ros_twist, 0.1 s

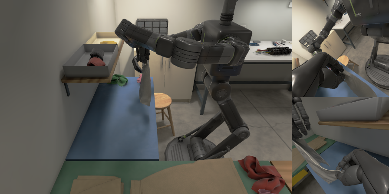R 446 -21 1055, -32 69 -65, 91 41 -1, 0, tips 16 42 123, 21 55 125, 3 50 125, -13 48 122, -28 50 109. L 428 119 1170, -13 -4 -99, 47 88 -10, 0, tips 15 -43 123, 21 -55 126, 4 -54 125, -13 -49 122, -28 -51 109. Base. Camera 430 1033 1538, -1 -84 -55, -100 1 0

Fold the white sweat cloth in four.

right_twist: {linear: {x: -0.001, y: -0.041, z: 0.063}, angular: {x: -0.52, y: -0.20, z: -0.23}}
right_gripper: {position: 0.000}
right_thumb: {thumb_x: 0.000, thumb_y: 0.000, thumb_z: 0.000}
right_index: {index_x: 0.000, index_y: 0.000, index_z: 0.000}
right_middle: {middle_x: 0.000, middle_y: 0.000, middle_z: 0.000}
right_ring: {ring_x: 0.000, ring_y: 0.000, ring_z: 0.000}
right_little: {little_x: 0.000, little_y: 0.000, little_z: 0.000}
left_twist: {linear: {x: 0.003, y: -0.006, z: -0.023}, angular: {x: 0.00, y: 0.02, z: 0.04}}
left_gripper: {position: 0.000}
left_thumb: {thumb_x: 0.000, thumb_y: 0.000, thumb_z: 0.000}
left_index: {index_x: 0.000, index_y: 0.000, index_z: 0.000}
left_middle: {middle_x: 0.000, middle_y: 0.000, middle_z: 0.000}
left_ring: {ring_x: 0.000, ring_y: 0.000, ring_z: 0.000}
left_little: {little_x: 0.000, little_y: 0.000, little_z: 0.000}
cmd_vel: {linear: {x: 0.000, y: 0.000}, angular: {z: 0.00}}
